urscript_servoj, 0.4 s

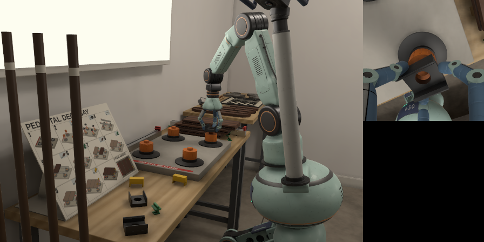R joints 40 10 118 9 47 106, 290 -253 115, -4 1 -100, -88 -48 3, 54, tips 0 -35 146, 29 17 146, -32 18 146. Torso joints 140. Base. Camera -111 1304 499, 33 -92 -22, -94 -35 5
servoj([0.6979, 0.1665, 2.0515, 0.1561, 0.8120, 1.8465])
rq_move(157)
set_thumb([0.000, -0.035, 0.146])
set_index([0.029, 0.017, 0.146])
set_middle([-0.032, 0.018, 0.146])
set_torso([0.140])
set_base([0.000, 0.000, 0.0000])

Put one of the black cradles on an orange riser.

servoj([0.6852, 0.2071, 2.0491, 0.1406, 0.7888, 1.8665])
rq_move(184)
set_thumb([0.000, -0.022, 0.143])
set_index([0.016, 0.009, 0.141])
set_middle([-0.016, 0.008, 0.141])
